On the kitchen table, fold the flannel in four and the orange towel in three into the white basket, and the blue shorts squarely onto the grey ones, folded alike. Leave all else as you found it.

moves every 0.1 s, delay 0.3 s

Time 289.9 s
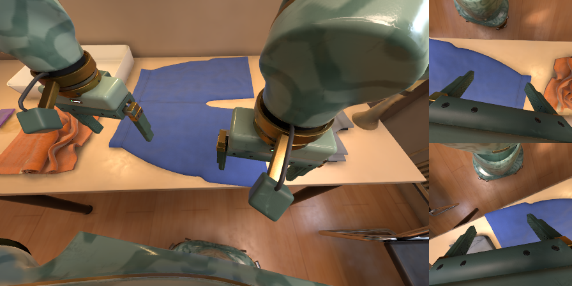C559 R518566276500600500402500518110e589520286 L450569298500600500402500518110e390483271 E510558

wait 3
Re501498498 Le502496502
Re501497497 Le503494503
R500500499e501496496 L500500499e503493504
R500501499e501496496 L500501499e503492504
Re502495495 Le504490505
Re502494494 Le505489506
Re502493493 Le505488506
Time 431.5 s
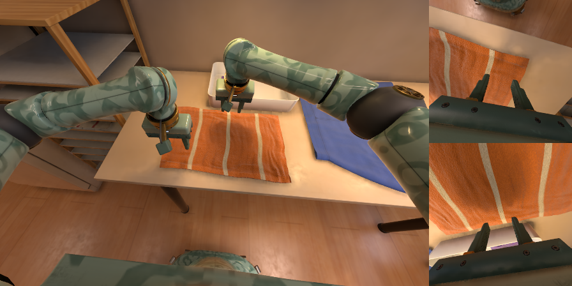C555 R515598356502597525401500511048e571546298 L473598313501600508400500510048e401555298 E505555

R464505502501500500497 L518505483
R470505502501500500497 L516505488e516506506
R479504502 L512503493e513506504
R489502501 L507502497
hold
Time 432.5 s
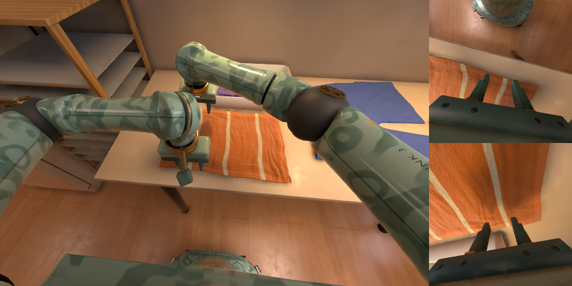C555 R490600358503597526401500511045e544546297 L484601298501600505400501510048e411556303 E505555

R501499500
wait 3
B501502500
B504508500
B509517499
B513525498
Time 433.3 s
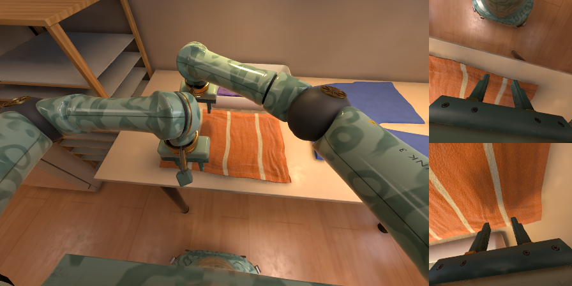C555 R490600358503597526401500510045e544546297 L484600298501600505400501510048e411555303 E505555

B515530498
B516532498
B516531498
B515528499
B512522499
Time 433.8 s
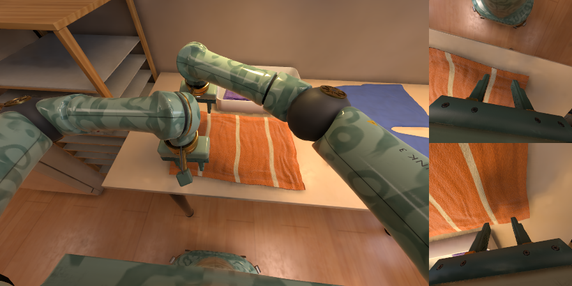C555 R490601358503597526401500510045e546546296 L484600298501600505400501510048e413555302 E505555

B508514499
hold
hold
hold
hold
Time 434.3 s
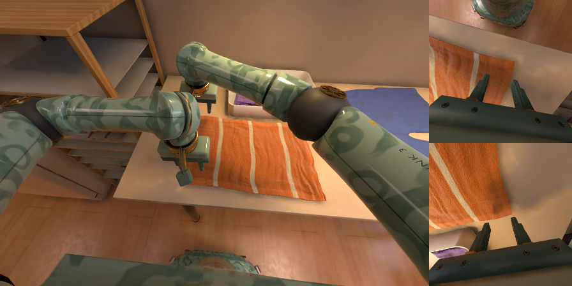C555 R490601358503597526401500511045e545546297 L484600298501600505400501510048e412555303 E505555

hold
hold
R500500499 L500500499
R499504499 L500504499
R498509499 L500508498
R497511499500499500500 L500510497
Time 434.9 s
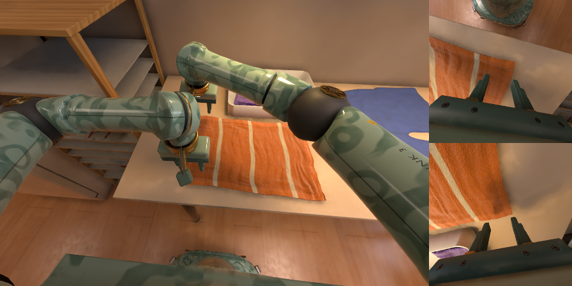C555 R490600358503597526401500510045e544546297 L484600298501600505400501510048e411555303 E505555

R497511498 L500510497
R498511498 L500510497500499501500
R498510499 L500510498
R498506499 L500506498
R499502499500499500500
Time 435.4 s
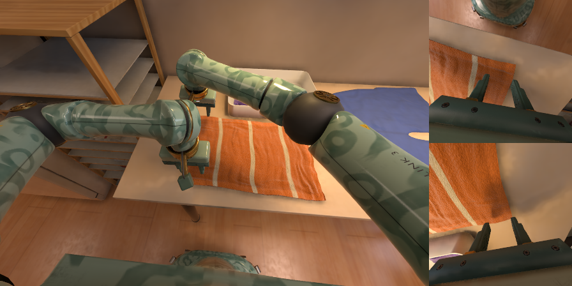C555 R489605358503597526400500510045e543549297 L484605297501600505401501510048e411559302 E505555

hold
hold
R500500499 L500500500
R502505499 L501505500
R504511500 L501511499
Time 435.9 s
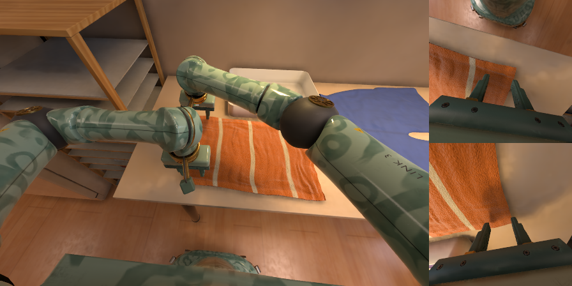C555 R488608357502597526400500509045e542550296 L484607297500600505400500509048e411560302 E505555

R505514500 L501514499
R505513500 L501513499
R503510499 L501508500
R501506499 L501505500
R501505500 L500503500501500500497
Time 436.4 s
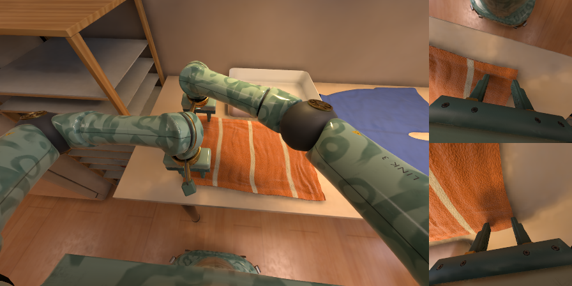C555 R490612357502597526400500509045e543553296 L484611297500600505400500509048e412563301 E505555

L500504500500500500496
R501504500 L500503500500500500500
hold
R501503500
hold
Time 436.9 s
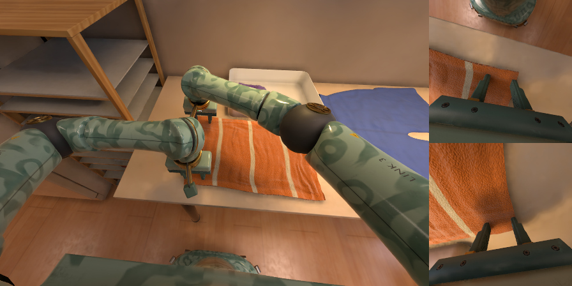C555 R490614358502596526400500509045e543554296 L484614297500600505400500509044e412566300 E505555

hold
R501503500500501500496 L500503500500500500497
R502503500 L501502500
R502503499499500501494 L502502500500500500494
R503503499 L502503500
R502503500500500500496 L502503499500500500495
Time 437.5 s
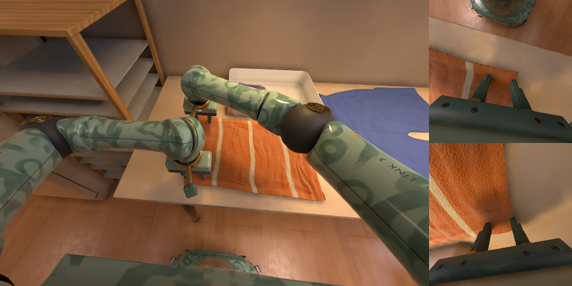C555 R490614358503596526400500509041e543554296 L484614297500600506400500509041e412565300 E505555

R503503500 L502502499
R502503500500500500495 L502502499500500500495
R503503500 L502503499
R502503500500500500495 L502503500499500500495
R503503500 L502503500
